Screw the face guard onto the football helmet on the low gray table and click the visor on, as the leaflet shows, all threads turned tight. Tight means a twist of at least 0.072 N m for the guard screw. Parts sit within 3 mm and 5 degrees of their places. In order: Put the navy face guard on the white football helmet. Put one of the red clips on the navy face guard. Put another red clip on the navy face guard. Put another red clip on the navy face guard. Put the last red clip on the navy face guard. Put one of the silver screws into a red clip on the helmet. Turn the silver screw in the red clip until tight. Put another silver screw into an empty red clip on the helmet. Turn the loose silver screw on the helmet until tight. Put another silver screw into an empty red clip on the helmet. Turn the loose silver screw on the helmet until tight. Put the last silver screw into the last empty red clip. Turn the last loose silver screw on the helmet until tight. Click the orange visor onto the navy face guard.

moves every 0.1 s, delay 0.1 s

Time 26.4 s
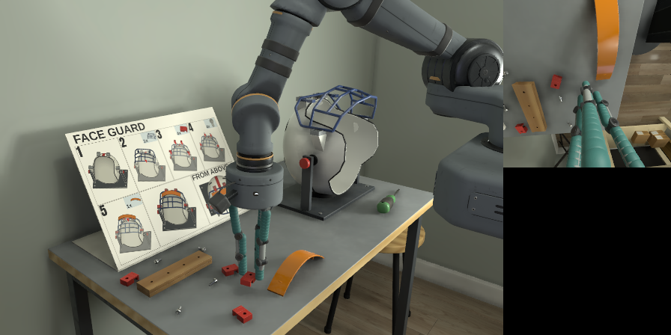C518 R497604425500600500600500504024e528481432

hold
hold
hold
R500495500500498501500
R500487501500493502500
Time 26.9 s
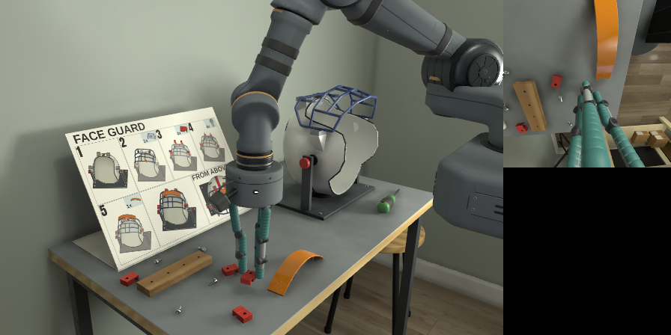C518 R497604425500600500600500504024e528480432

R500470503501484506500
R501455506502475510500
R503446512504468513500
R505444517506463515500
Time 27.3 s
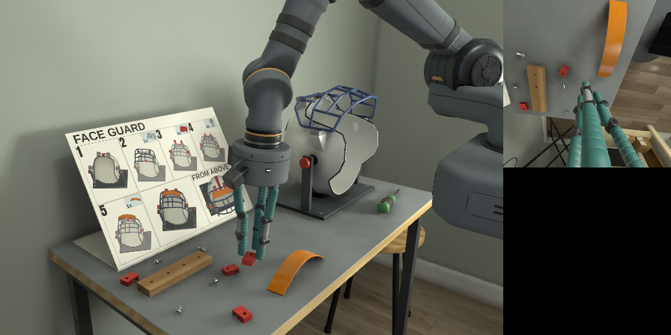C518 R498589427488599500594512533024e543465435

R508446525509460512500
R512450532513458509500
R515456540516456504500
R518463547518455500500
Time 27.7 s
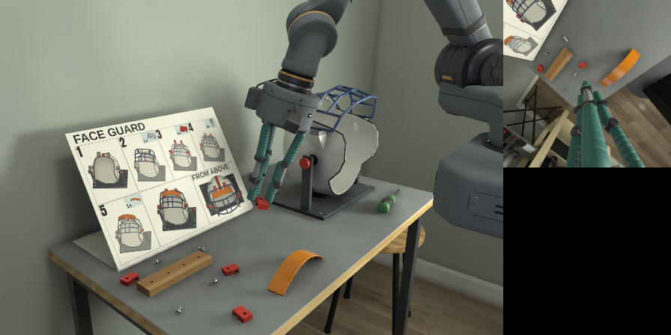C518 R503564441469595502546513588024e566451444

R520470552520455497500
R522477556520454495500
R523483559520455493500
R523487559519456492500
